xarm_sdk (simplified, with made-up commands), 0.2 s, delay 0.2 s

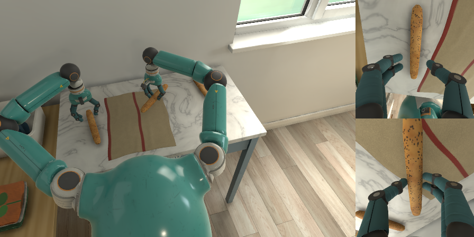R 577 -107 929, 0 0 -100, 67 74 0, 30, tips 0 -23 146, 12 24 146, -12 23 147. L 492 210 954, -1 -1 -100, 21 -98 0, 49, tips 0 33 146, 12 -33 147, -12 -33 147. Base. Camera -313 -28 1748, 65 -14 -75, -22 -98 0
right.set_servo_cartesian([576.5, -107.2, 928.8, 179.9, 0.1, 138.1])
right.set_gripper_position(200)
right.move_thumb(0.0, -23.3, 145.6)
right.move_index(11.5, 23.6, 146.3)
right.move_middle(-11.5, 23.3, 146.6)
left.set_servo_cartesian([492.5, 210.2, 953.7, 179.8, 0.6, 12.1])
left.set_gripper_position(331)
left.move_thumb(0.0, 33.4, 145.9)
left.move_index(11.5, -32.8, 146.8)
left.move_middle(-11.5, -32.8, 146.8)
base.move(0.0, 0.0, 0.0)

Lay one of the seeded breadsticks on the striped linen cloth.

right.set_servo_cartesian([536.9, -36.1, 924.7, 179.8, -0.4, 101.7])
right.set_gripper_position(99)
right.move_thumb(0.0, -14.7, 143.3)
right.move_index(11.5, 17.0, 144.6)
right.move_middle(-11.5, 15.9, 144.8)
left.set_gripper_position(333)
left.move_thumb(0.0, 33.7, 146.0)
left.move_index(11.5, -32.9, 147.1)
left.move_middle(-11.5, -32.9, 147.1)
base.move(0.1, -0.2, 0.0)
